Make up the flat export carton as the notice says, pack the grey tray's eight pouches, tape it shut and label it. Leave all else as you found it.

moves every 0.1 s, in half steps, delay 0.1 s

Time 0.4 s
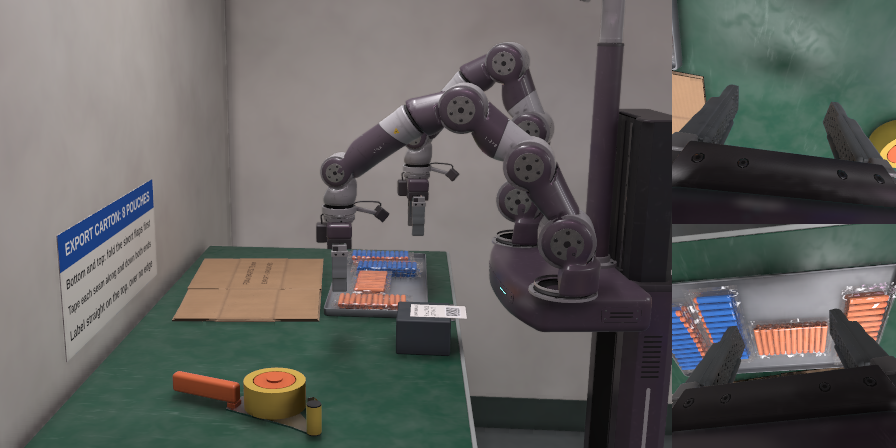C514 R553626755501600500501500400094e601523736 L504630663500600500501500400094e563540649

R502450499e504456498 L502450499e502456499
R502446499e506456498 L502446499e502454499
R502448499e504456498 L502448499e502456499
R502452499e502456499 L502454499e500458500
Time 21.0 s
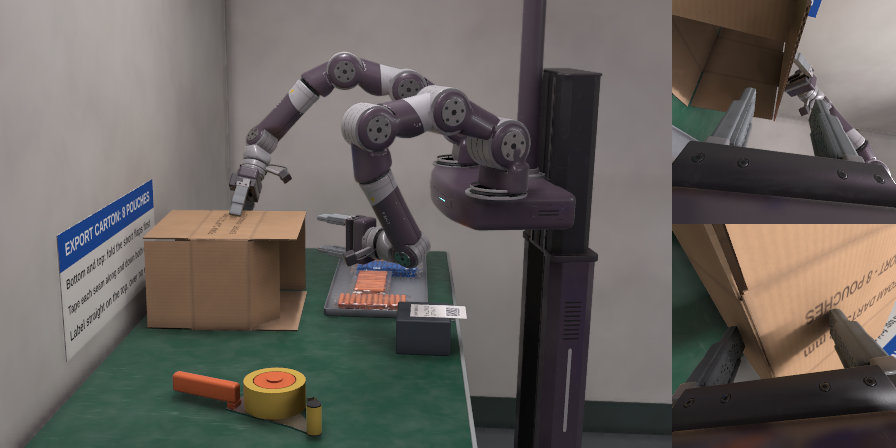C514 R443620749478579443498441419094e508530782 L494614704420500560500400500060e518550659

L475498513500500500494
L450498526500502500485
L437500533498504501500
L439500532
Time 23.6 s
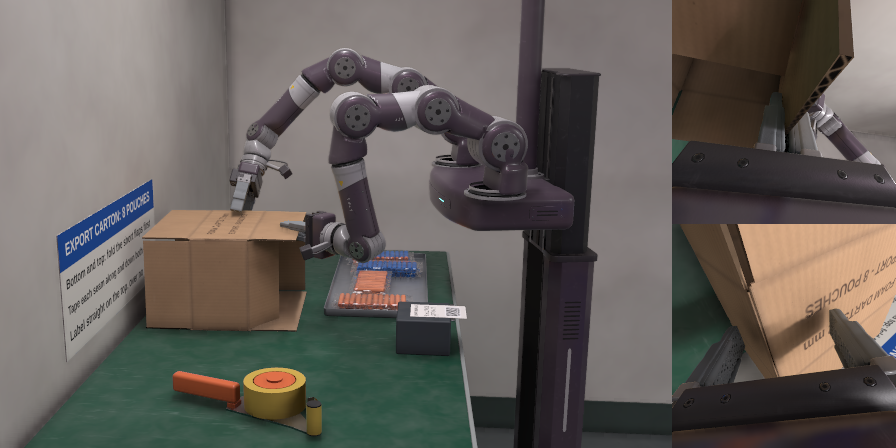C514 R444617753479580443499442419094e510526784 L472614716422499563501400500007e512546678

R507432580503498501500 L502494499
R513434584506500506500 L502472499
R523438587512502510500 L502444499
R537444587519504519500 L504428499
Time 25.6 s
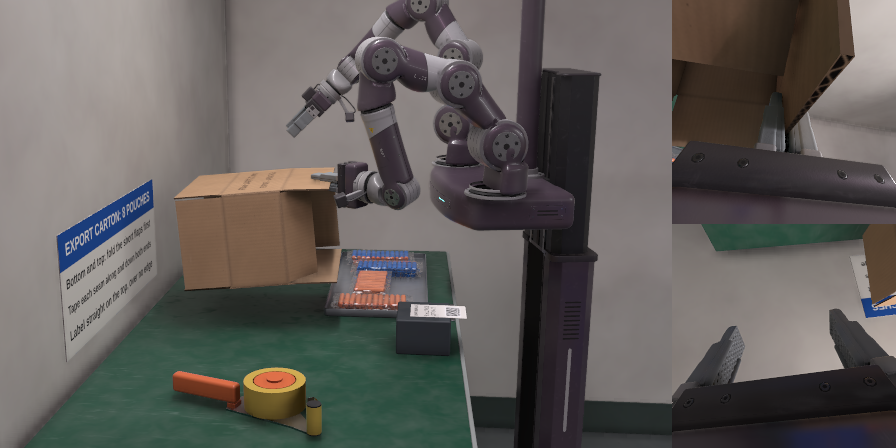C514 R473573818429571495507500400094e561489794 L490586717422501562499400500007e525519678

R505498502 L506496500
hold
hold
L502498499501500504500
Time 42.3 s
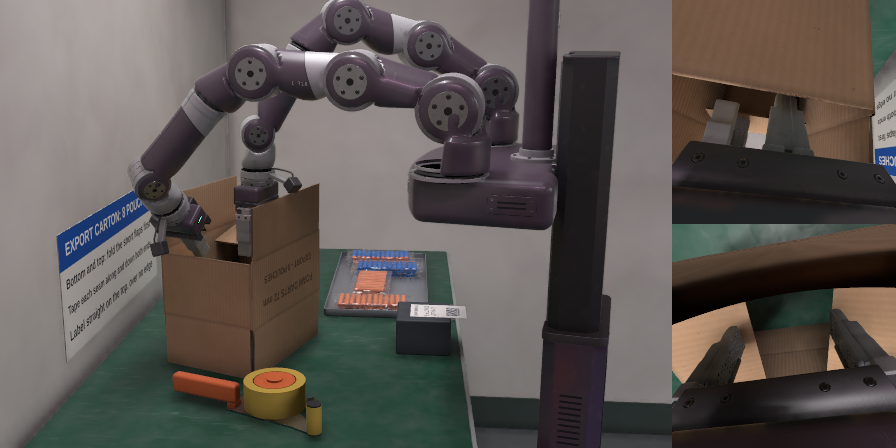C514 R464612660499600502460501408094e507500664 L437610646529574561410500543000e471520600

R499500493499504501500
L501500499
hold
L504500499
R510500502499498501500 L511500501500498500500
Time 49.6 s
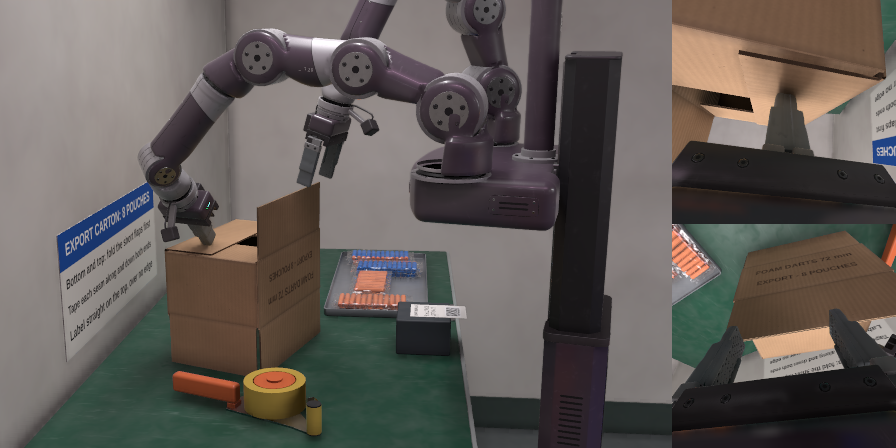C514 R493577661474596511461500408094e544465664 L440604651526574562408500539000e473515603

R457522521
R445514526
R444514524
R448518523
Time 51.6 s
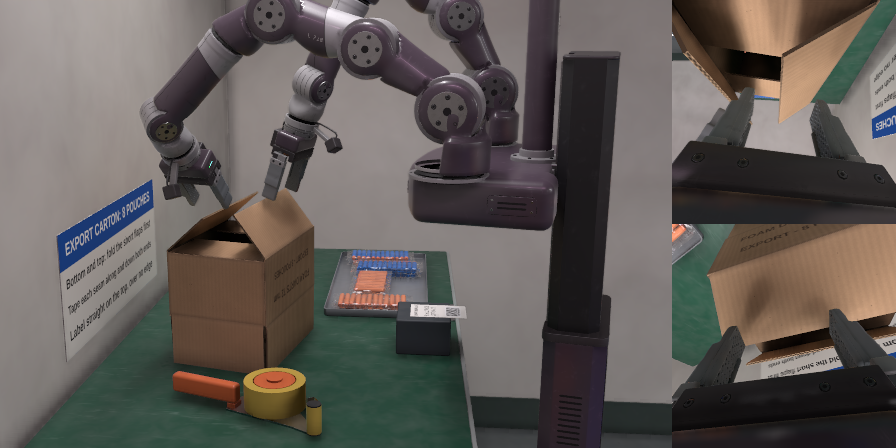C514 R475585675471595512461499408094e530472670 L443583648525574562408499538062e480496600

R507450556 L535460476499500499500
R506472530 L520478487
R504490510
hold
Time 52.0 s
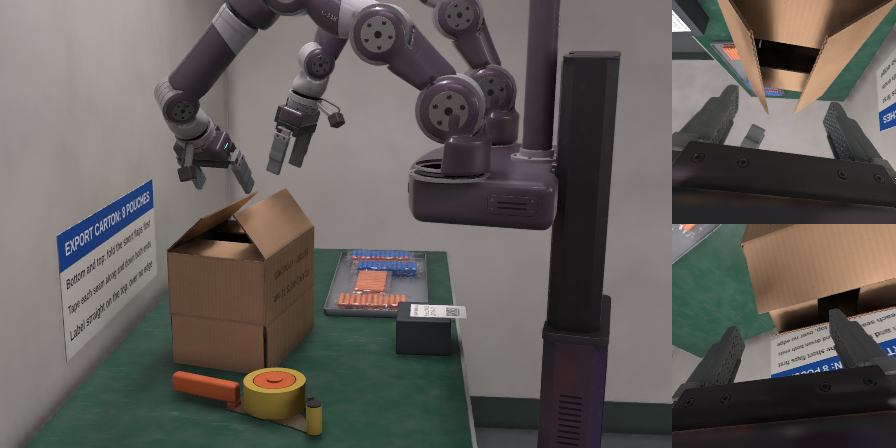C514 R476575685471595511461499408094e536466676 L450576643525575562408500538094e485487597

hold
hold
hold
R504500502
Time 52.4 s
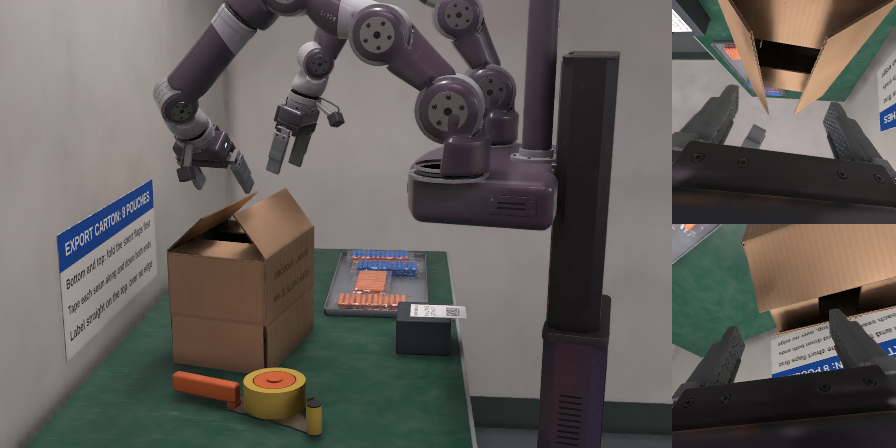C514 R476575685472595512461500408094e536466676 L449576643526575561408500539094e485487597

R501500501
hold
hold
hold
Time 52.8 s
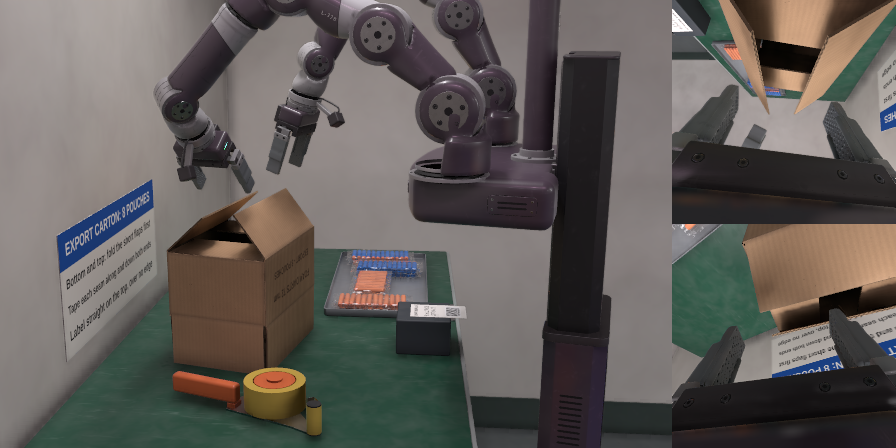C514 R476575686472595512461500408094e536466676 L450576643526575561408500539094e485487597

R504460502
R504426502
R504438499
hold
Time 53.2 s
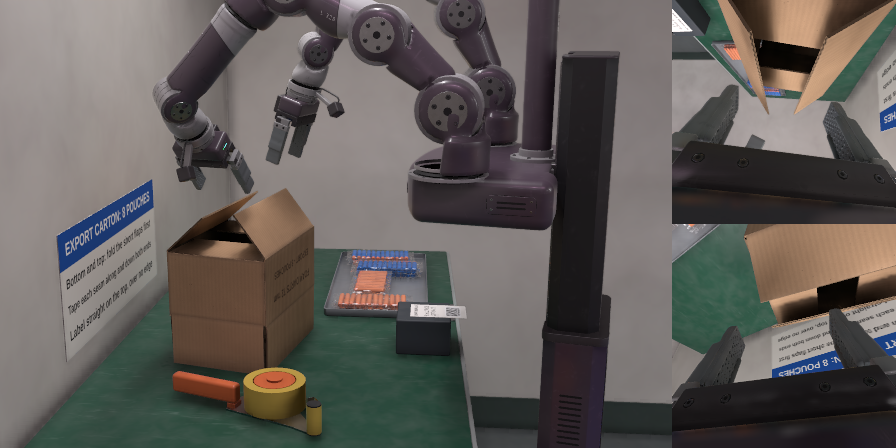C514 R476568686471595512461500408094e541463676 L449576643526575561408500539094e485487597

hold
hold
hold
B500501501
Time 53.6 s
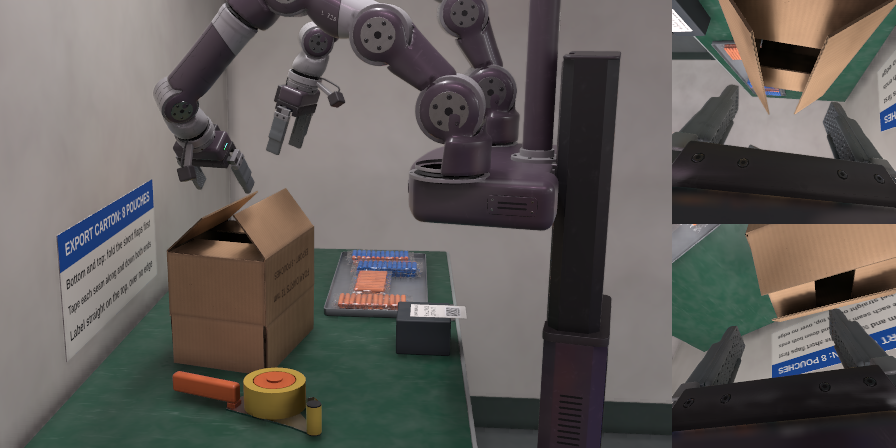C514 R476566686472595512461500408094e542462676 L450576643526575561408500539094e485487597

B498509511
B495523528
B492537546
B490546556
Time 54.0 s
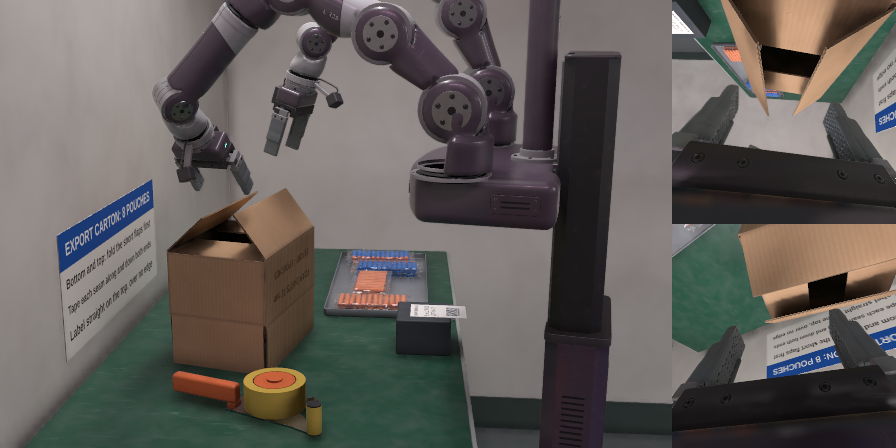C514 R474566680471595510464499407094e540462670 L449576637524575562406500535094e486487590

B490547557
B492540549
B495526533
B498511514
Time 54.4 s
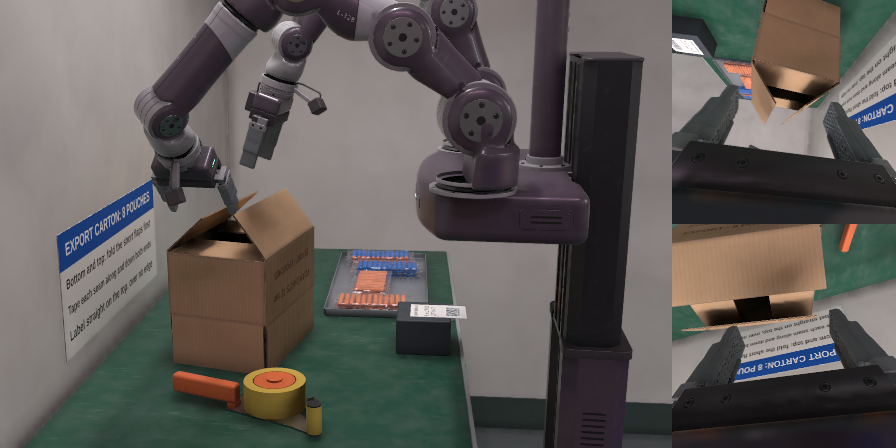C514 R464565640470595507479501402094e532462645 L446576594514574566402500520094e491487557

hold
hold
hold
hold
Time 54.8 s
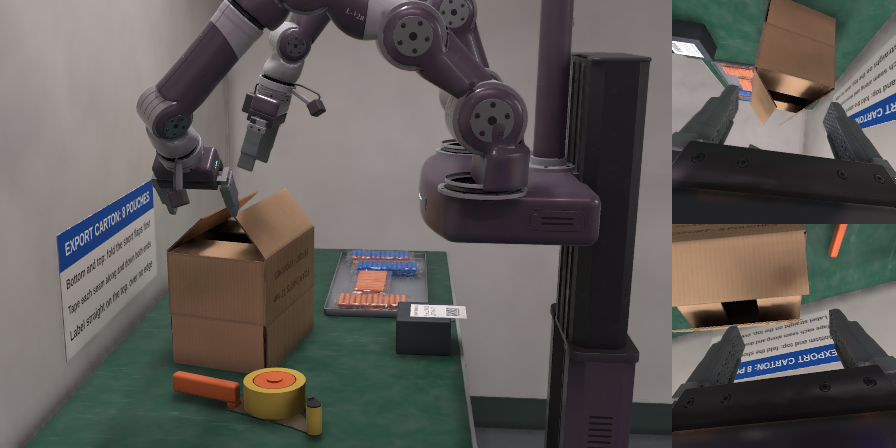C514 R464566639470595505481499402094e531462642 L447576592512575565402500518094e492487553

hold
hold
hold
hold
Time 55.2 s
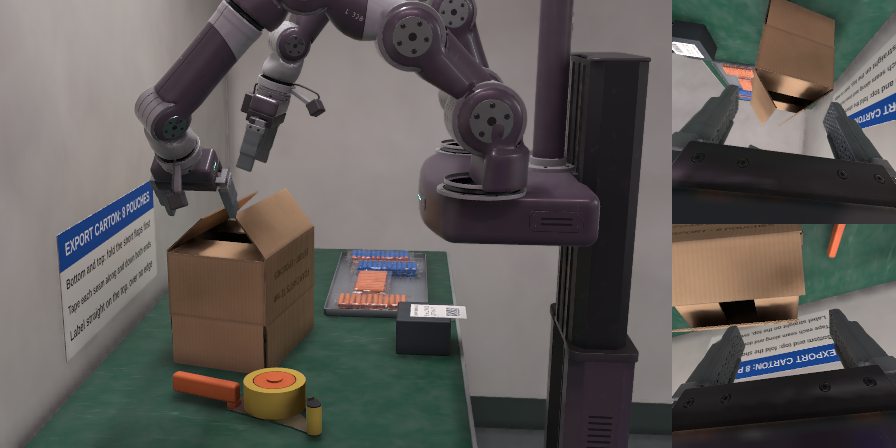C514 R464565636470595506482500402094e531462641 L447576589512574566402500518094e492487552

R502502503 L502500503
R503512501e498514501 L502512499e500514500
R503526498e500530500 L503528498e500530500
R503536498e500542500 L503538498e500542500
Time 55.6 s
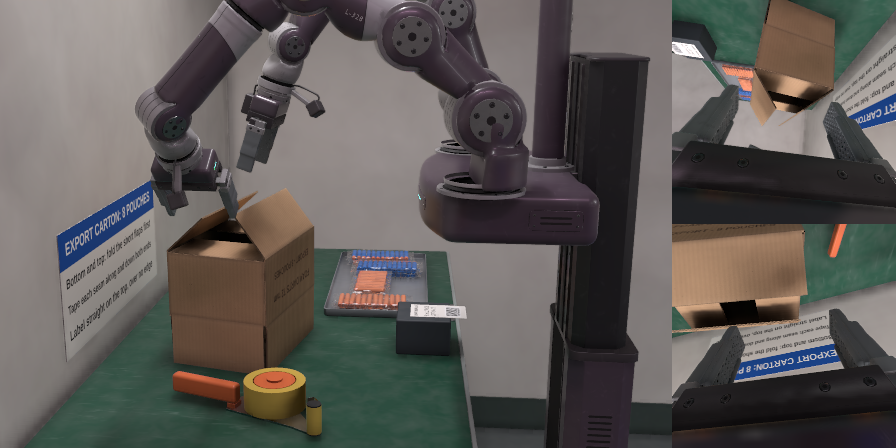C514 R464567637470595505482500402094e531463641 L447577590512575565402500518094e492488552

R502534499e500540500 L503534501e500538500
R501524502e498528501 L501522502e500528500
hold
hold
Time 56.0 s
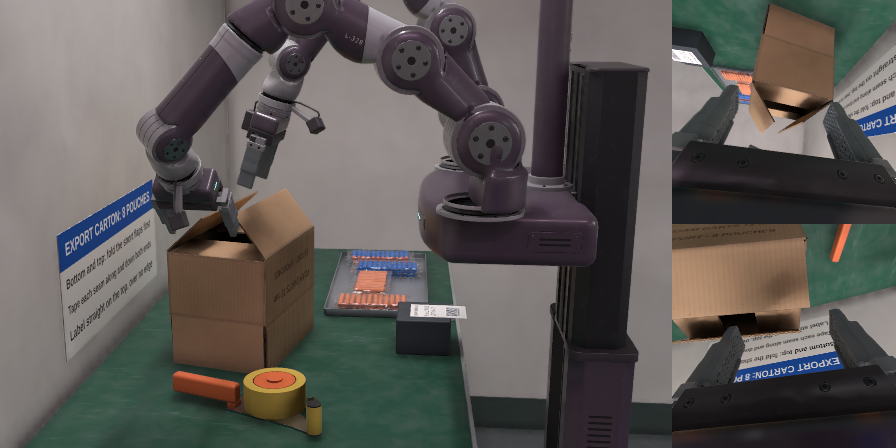C514 R464574637470595505481500402094e531471641 L447584590512575566402500518094e492495552

hold
hold
hold
R487506450496508493487 L500498479
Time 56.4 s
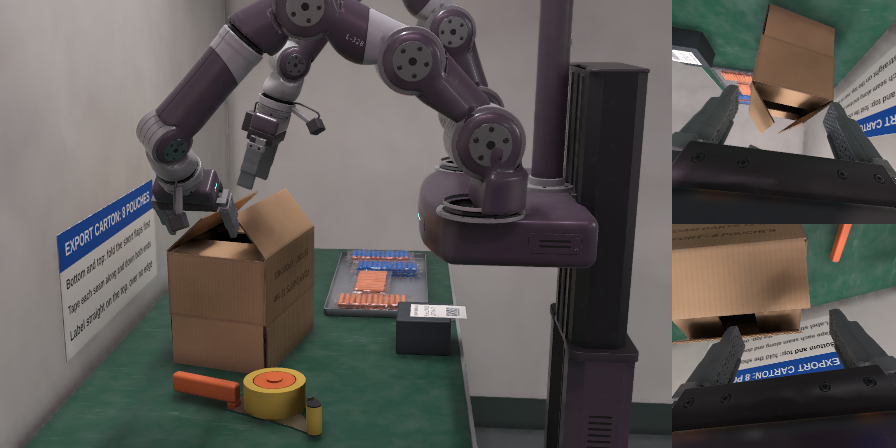C514 R464574637470595505481500402094e531471641 L447584590512575566402500518094e492495552

R474514399492516486471 L497498458501500502500
R467520371492520482500 L494498446
R465524372493518483500 L494500446
R472544391494516485500 L495498447500502500500
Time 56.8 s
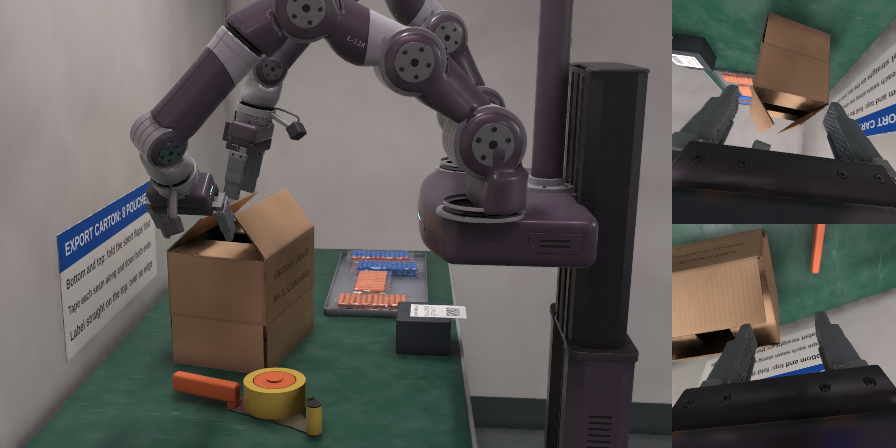C514 R458577618480598505471498404065e523476634 L446584582511574566402499518094e491496548

R480572417496514489500 L495498452
R487600445496510493500 L496498454
R493620465495504496500 L495498452500500500500
R497628474496502498500 L496498449
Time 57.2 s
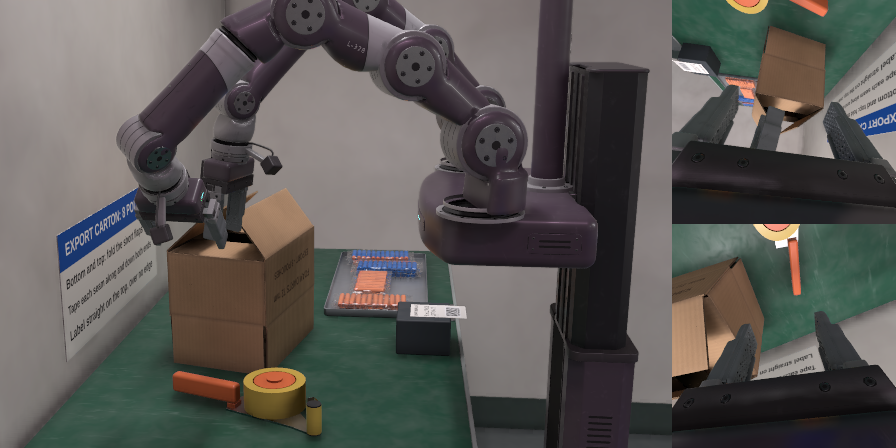C514 R454590603488599504463499407065e511490622 L444584572512574566402499519094e491498542

R496630477499504498500 L494498450
R495630480499504498500 L494498450
R495630480499504498500 L494498450
R496630477497504499500 L495500452
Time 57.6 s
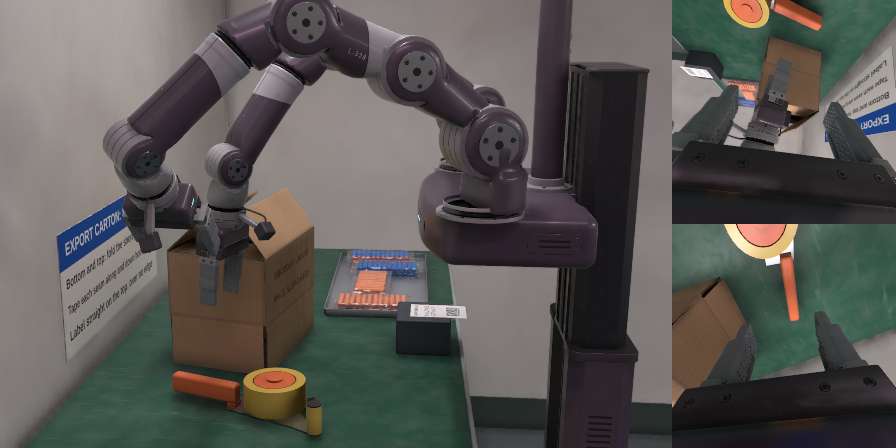C514 R452620597491600504460500408065e501509616 L443584560512574566402499519094e490500536

R497620479497504499500 L497498455499500498500
R500576488 L500498472
R501528497
L504498502498500501500
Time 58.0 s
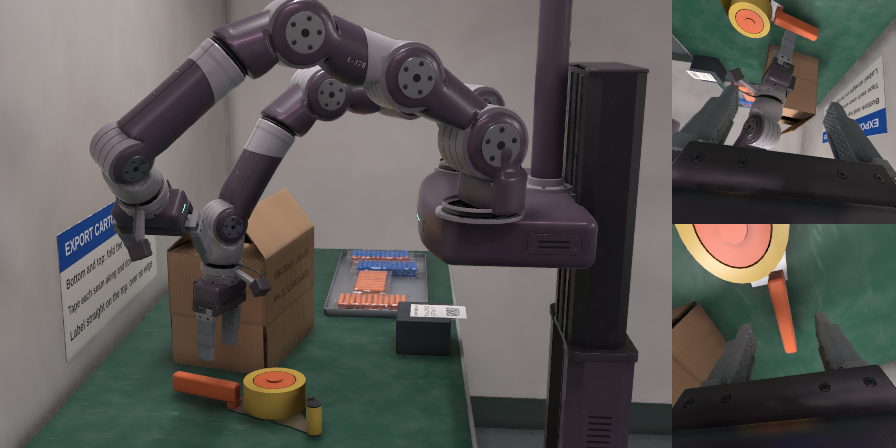C514 R451640593492600504458500409065e496530611 L441584552513574566402500519094e490503532

hold
R502498503500500500500
hold
hold
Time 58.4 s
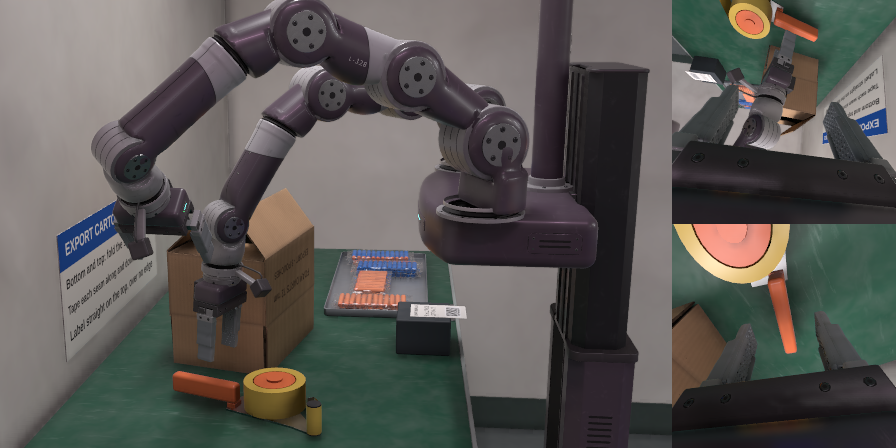C514 R451641593492600504458500409065e496530611 L442584552512574566402500519094e490503532

R503498501
R503498501
hold
L504496502
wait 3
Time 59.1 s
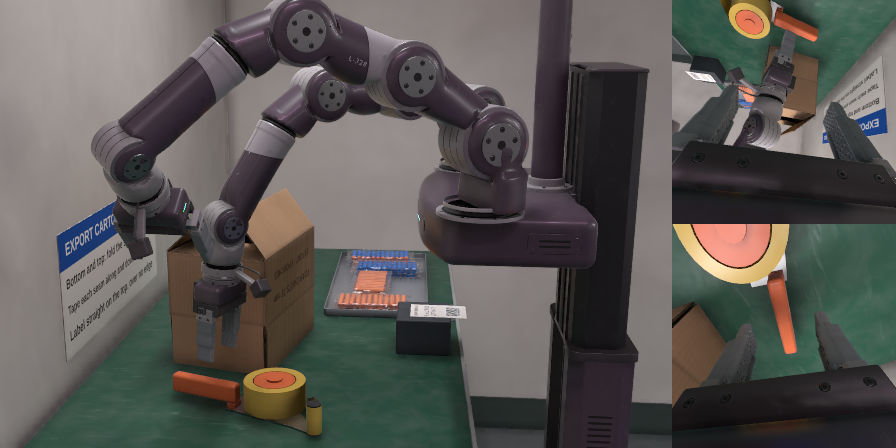C514 R451641593492600504458500409065e496530611 L442584552512574566402500519094e490503532

R505520501
R508544502
R510556501500498500500
R508552502
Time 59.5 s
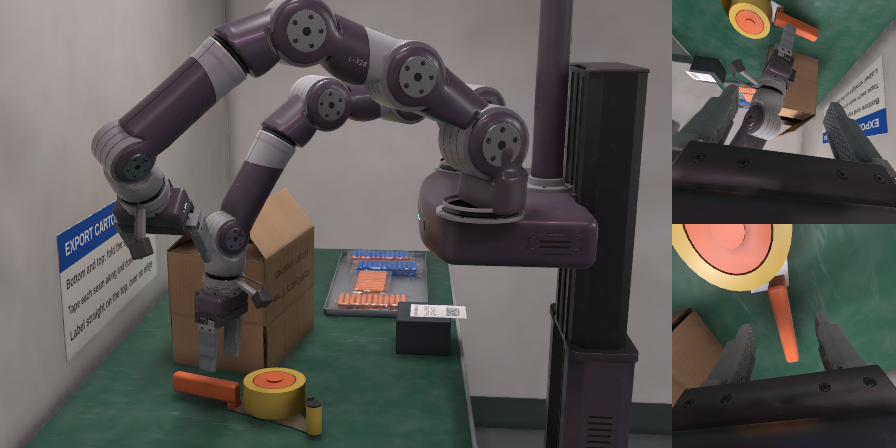C514 R452647593492600504458500409065e496534611 L442584552512574566402500519094e490503532

R506546503
R504540502
R503536501
R501532502
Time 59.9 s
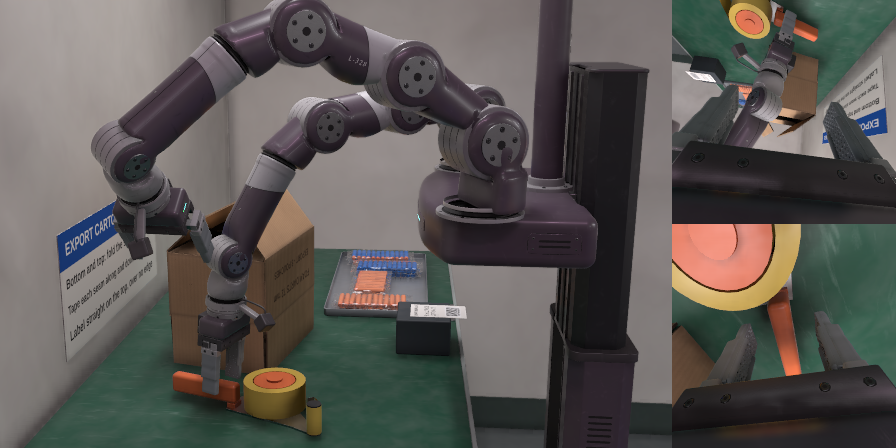C514 R453657593493600504459500409065e495543611 L442584552512574566402500519094e490503532

R501530502
R502528503
R502516503
R501504502
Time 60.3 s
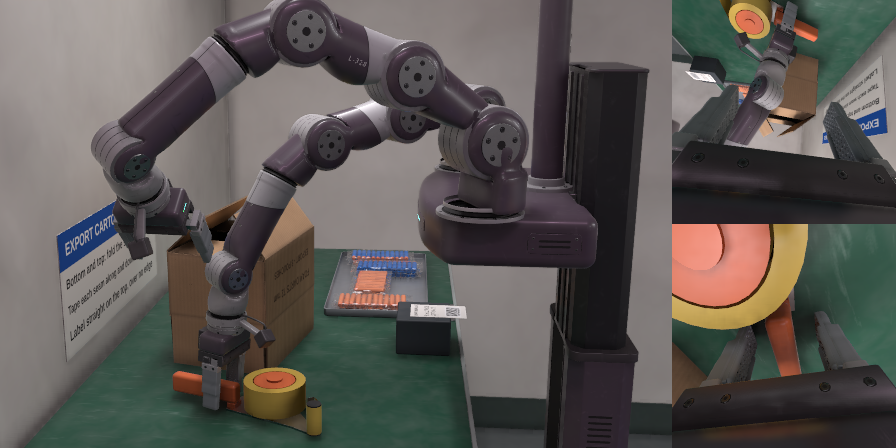C514 R453663594493600504459500409065e496551611 L442584552512574566402500519094e490503532

hold
R503498501501500502460
R503498501501500502460
R504498502500500500460
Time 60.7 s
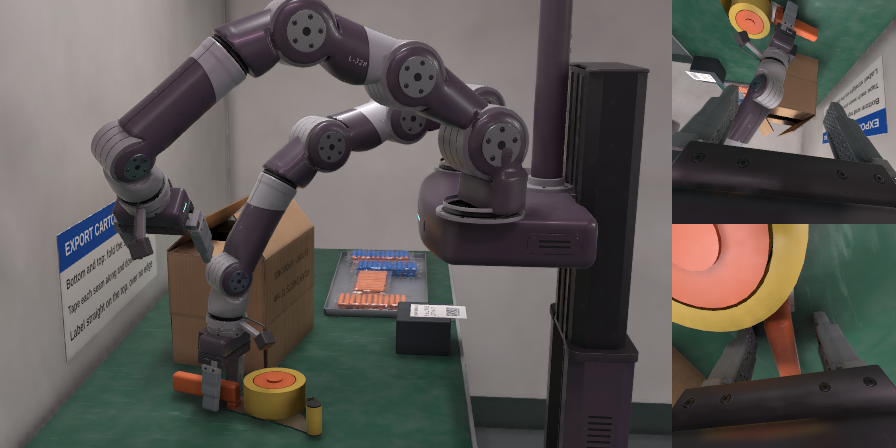C514 R452663594492600504459500409048e496551611 L442584552512574566402500519094e490503532

R504498502500500500468
hold
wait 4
R501498502
hold
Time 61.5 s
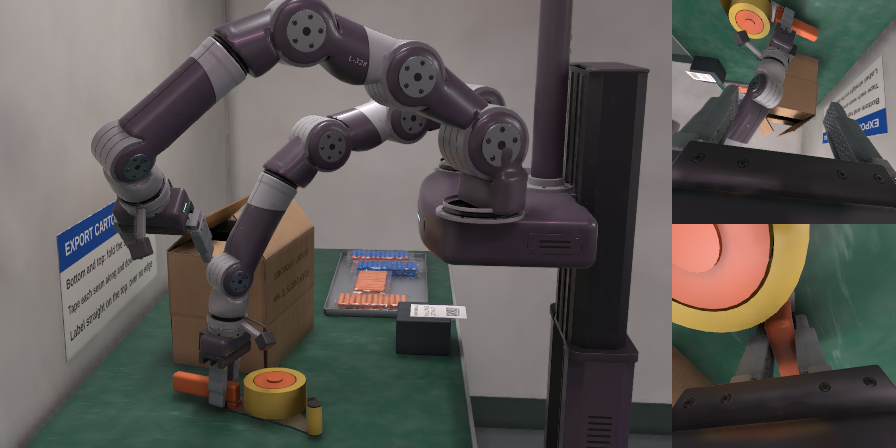C514 R453663594492600504459500409026e496551611 L442584552512574566402500519094e490503532

hold
R501476502 L502496515
R501452502 L503494526500498500500
R500426500 L504494530
R504410502499500498500 L504492530498498501500
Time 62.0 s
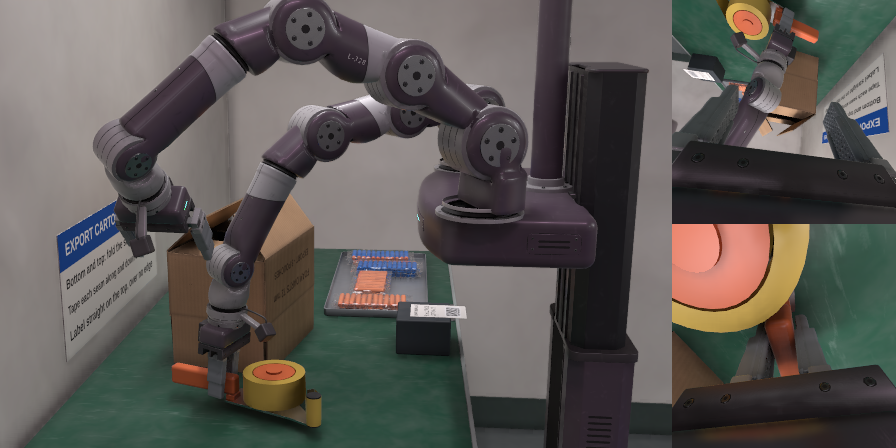C514 R452658594491599504459500409026e496547611 L442583555512574566402500518094e490502533

R501398509497500502500 L504492530498498501500
R497392515494500506500 L504492530
R494388513487502517500 L502494531500496500500
R488382507478504529500 L502494531
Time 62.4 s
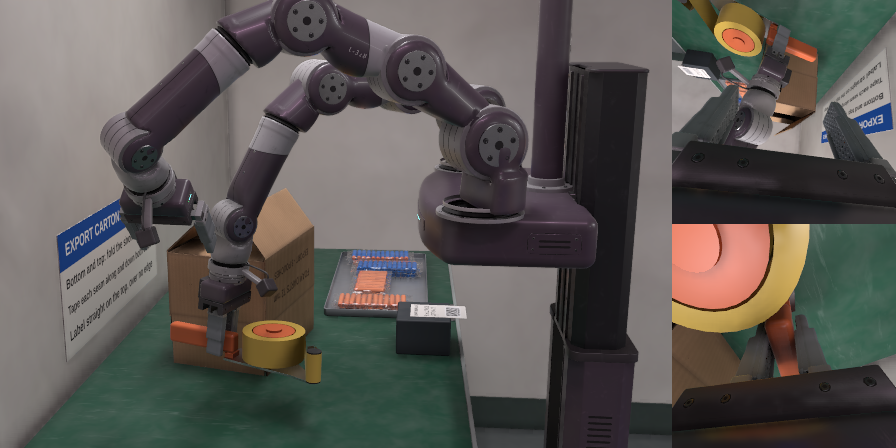C514 R452638595486599501459495409026e497527612 L442582561511575565401500517094e491500536

R488378507474506531500 L504492530
R488378511478506529500 L503492529501498502500
R487378514482506529500 L503494529
R491380512484504528500 L501494530498496501500
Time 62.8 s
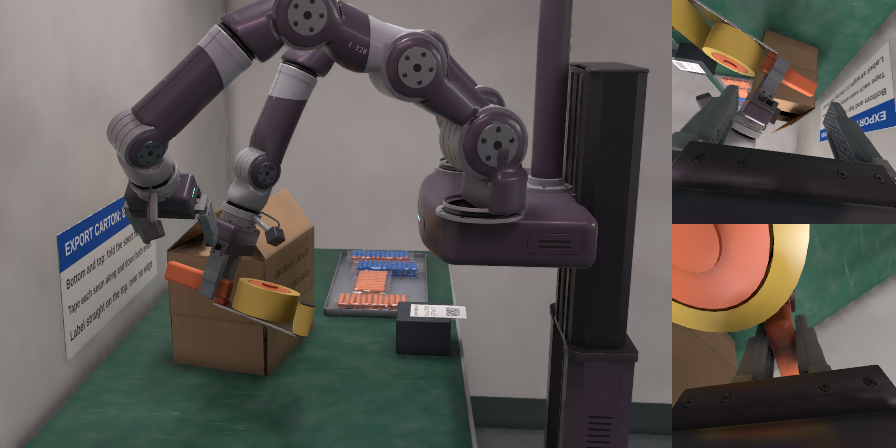C514 R448613597463592485460470413026e504504619 L442582567510575566401499515094e491498539

R495382515485504527500 L501492530
R496384516487504526500 L504492530
R497384518491504524500 L504494530500498500500
R494384522492504523500 L504494530500496500500
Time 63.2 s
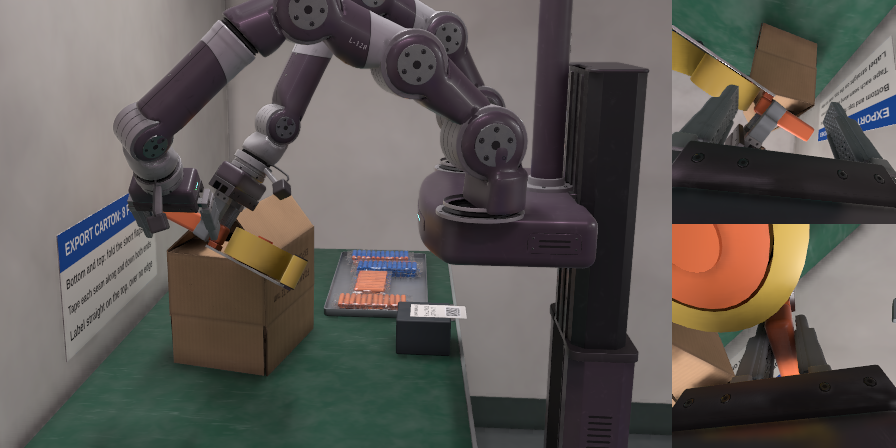C514 R446589601445581478466454418026e515488627 L442581573508575565401500513094e492496543

R494386526494502522500 L501492530
R494388534497502523500 L501492530501498502500
R492394551500502528500 L503494529500498500500
R490398566503504533500 L504494530500496500500
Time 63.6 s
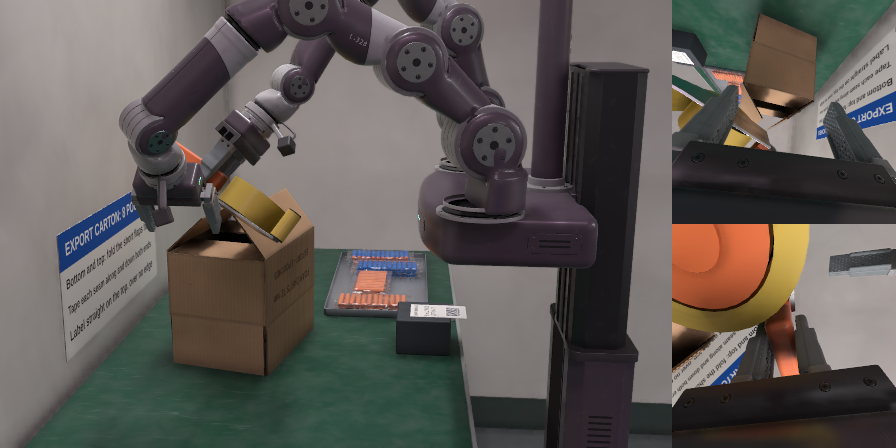C514 R445566607432569476473446420026e528476634 L441580579507575566401499511094e492495546

R489404580508504537500 L502494531
R490408587511504540500 L502492531
R490412591516506539500 L503492529500498500500
R491414593518506538500 L502492527502496499500
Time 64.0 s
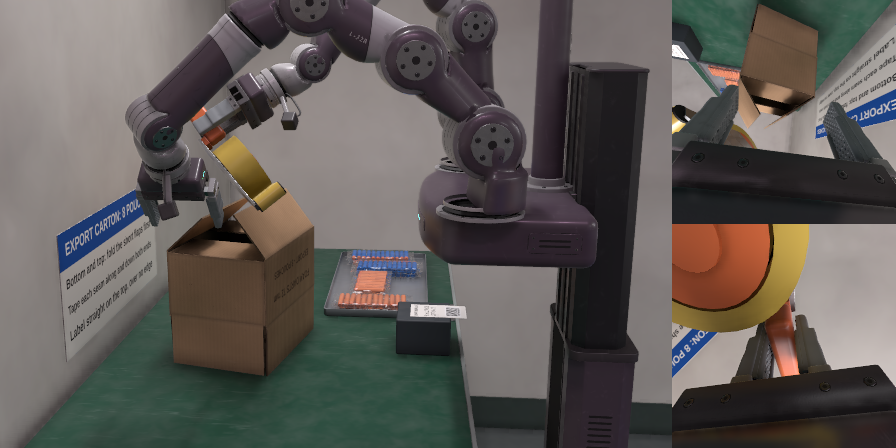C514 R442547623415549481487446417026e539470642 L441579585506575566400500510094e493494549

R492428597522508538500e532506523 L503494529e500498507
R492444602527508540500 L503494529500496500500
R493458603531508538500 L503494529
R494464605534510536500 L501492530501498502500
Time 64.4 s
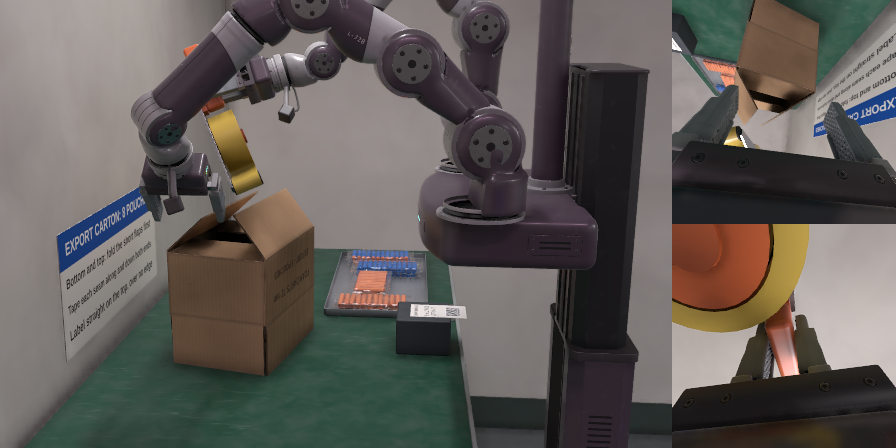C514 R440534643404526492497460408026e545470647 L441578591505575566400500507094e493493552

R494470605536510535500 L503494529502498499500
R495470604539510535500 L503494529502498499500
R497470603541510534500 L502492527500496500500
R498472596539508531500 L502492524
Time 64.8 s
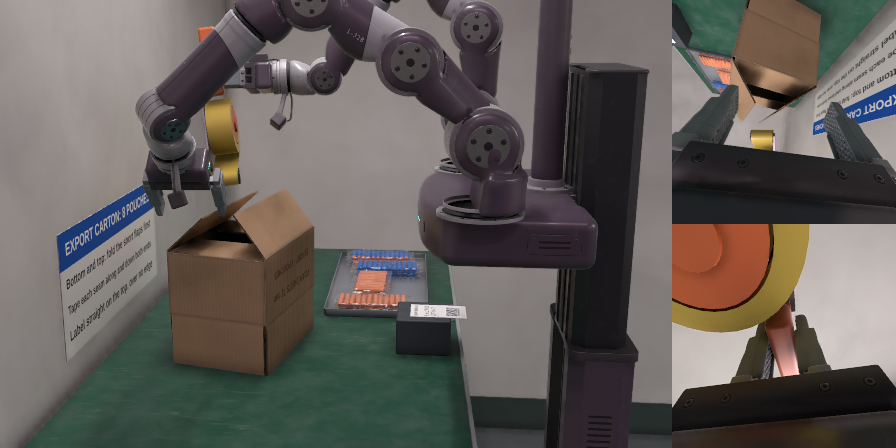C514 R439528665400501502498486401026e540473653 L441577597504574567400500505094e494492555

R501482562525506520500 L503494517
R502492524
L503498498503500501500
hold
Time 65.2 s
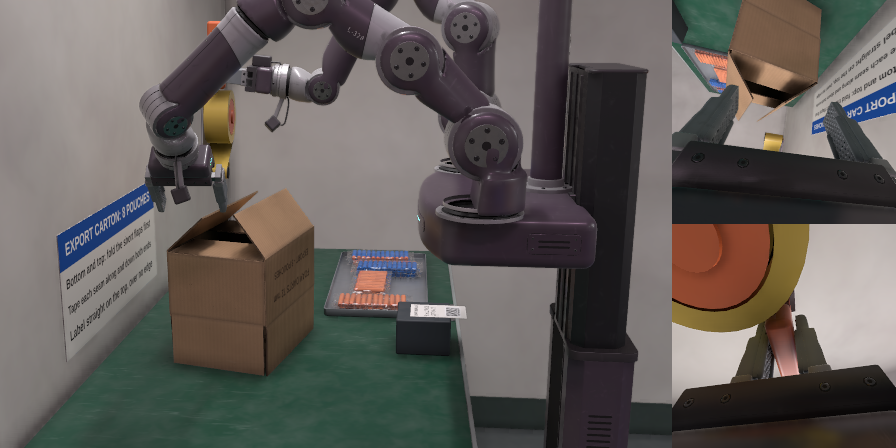C514 R438526676401489504496500400026e536477658 L441576600503575567400500504094e495492557

L502498496
hold
hold
R500496500 L502498499
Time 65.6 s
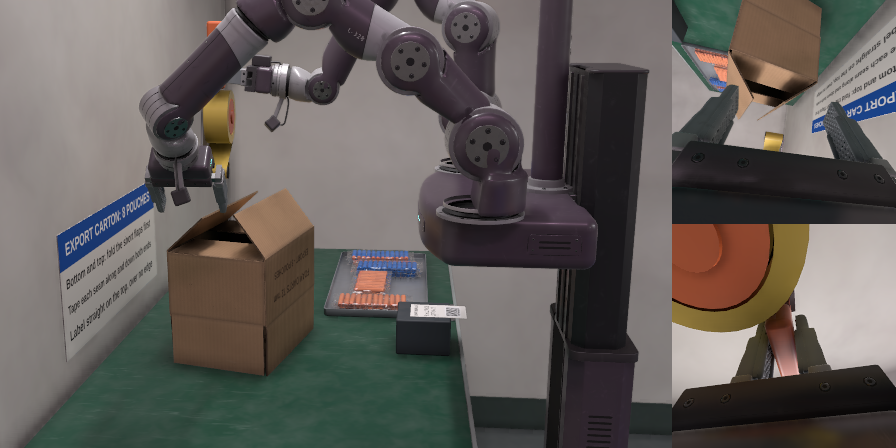C514 R438526675401489504496500400026e536477658 L441576600503574567400500504094e494492557

L502498496
hold
R502496496
L502498499
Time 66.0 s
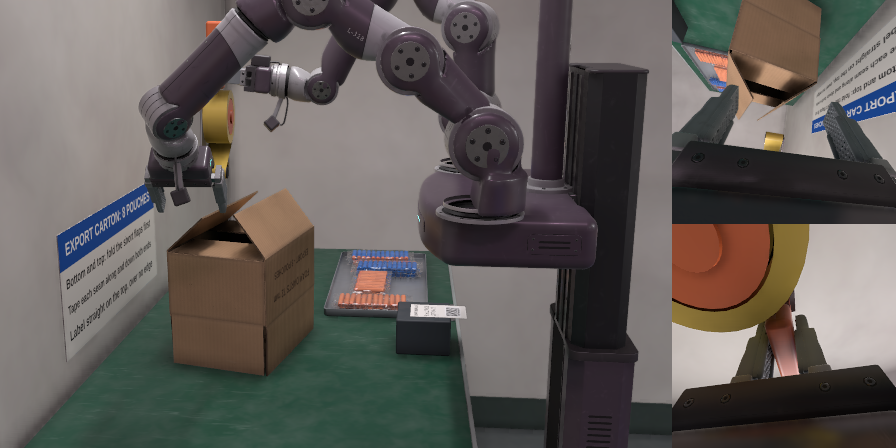C514 R438526676401489504496500400026e535477658 L441576599503574567400500504094e494492557

hold
B500499495
B500495482
B500490464
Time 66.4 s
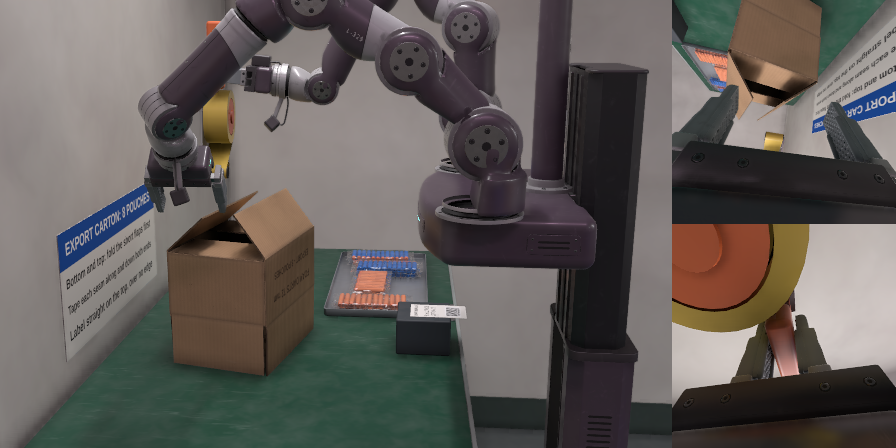C514 R439525677401489505495500400026e536477659 L441576601504574567400500505094e494492557

B500485448
B500483439
B500483438
B500485446
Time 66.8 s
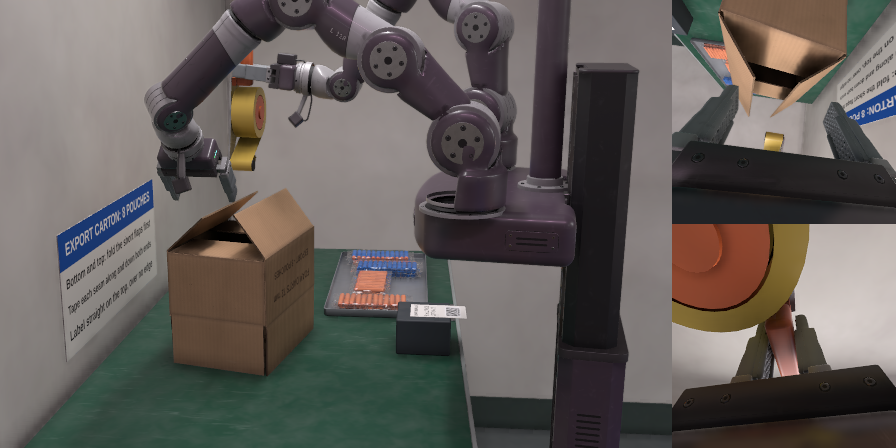C514 R453526703403489520480500402026e545477669 L444576628514574566402500520094e490492574

B500488460
L502498490500500500500 B500494478
hold
hold
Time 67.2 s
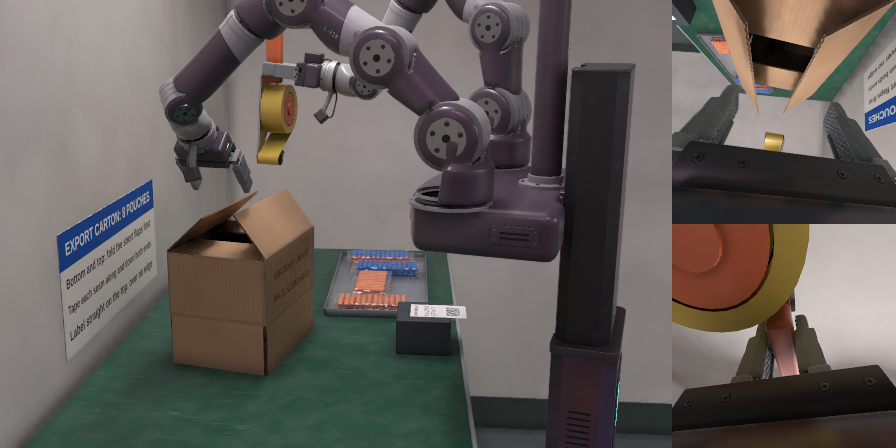C514 R465526719405489530470500405026e554477677 L448576645520574564405500530094e488492589

hold
hold
R504496504501500501500
hold
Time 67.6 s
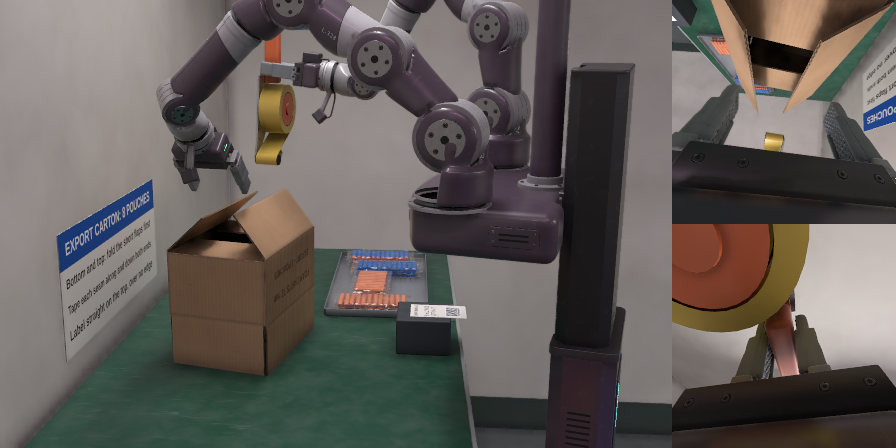C514 R464526718405489530470500405026e554477677 L448576644520574564405500530094e488492589

hold
hold
R503530497 L504520499
R506564497500500497500 L506544500
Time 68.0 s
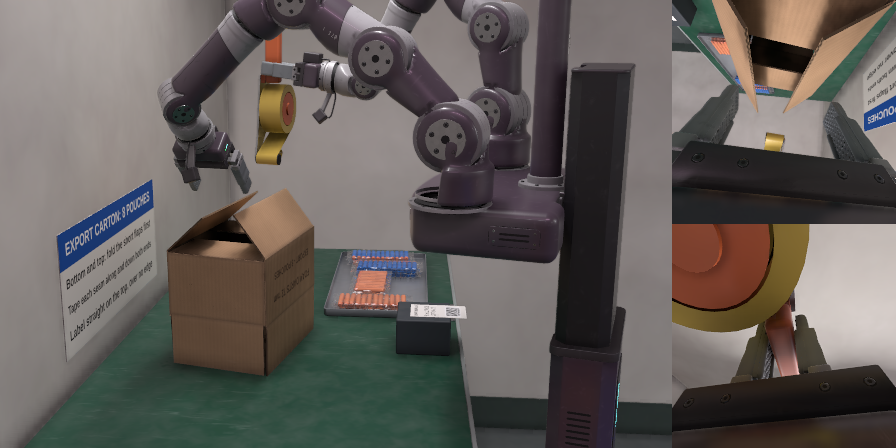C514 R464526718405488529470500405026e554477677 L448576644520574564405500530094e488492589

R506584500499500496500 L504556504
R504584499499500496500 L504556504500500500483
R506584497499500496500 L504554501
R507580496499500496500 L504554499501500501477
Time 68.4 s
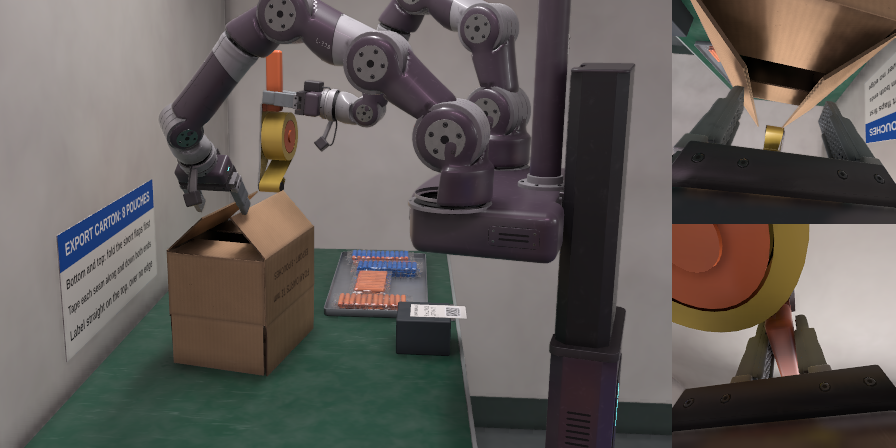C514 R465543718405491530470500405026e546485683 L448588645521574564405501530077e485497591

R507574496 L506556497
R504568496500500497500 L503556497
R501562496 L503560497
R501556496499500499500 L501556499
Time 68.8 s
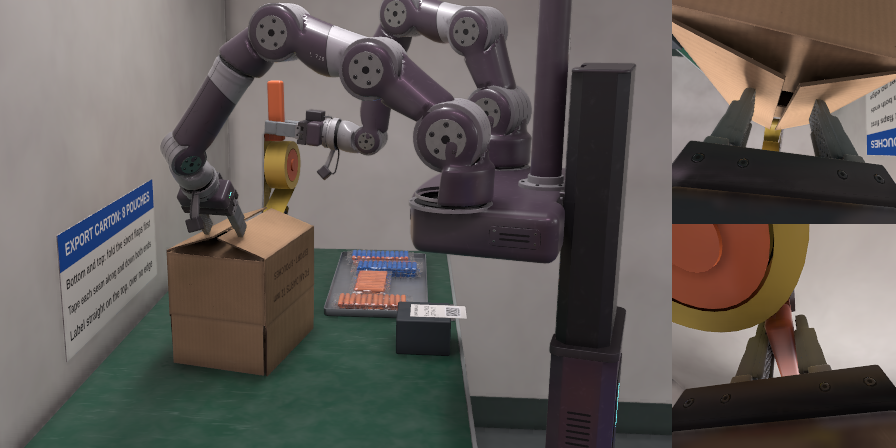C514 R466559718405493530470500405026e539496688 L449599645520574565405500530059e481504592

R501550496497500500500 L503540497
R500544492
R497528480
R492512469
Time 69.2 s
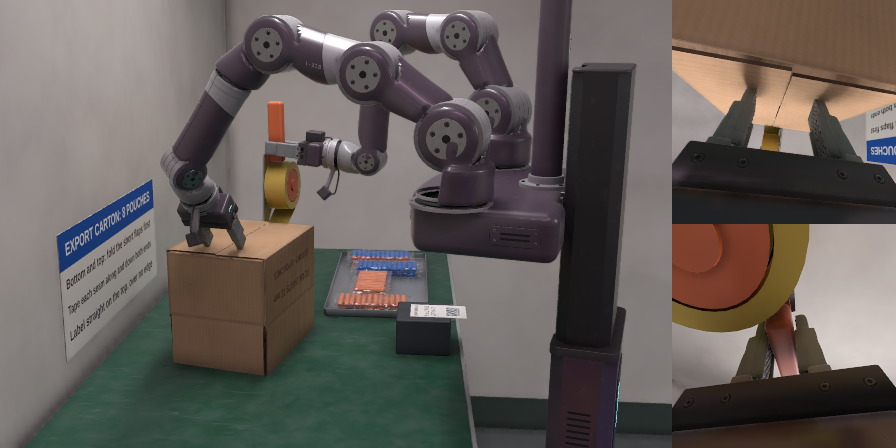C514 R466569717405493530470499405026e534506691 L448604645520573565405499530058e479509593

R489502460
R486496458504500499500
R485482450516500496500
R483466443521498493500
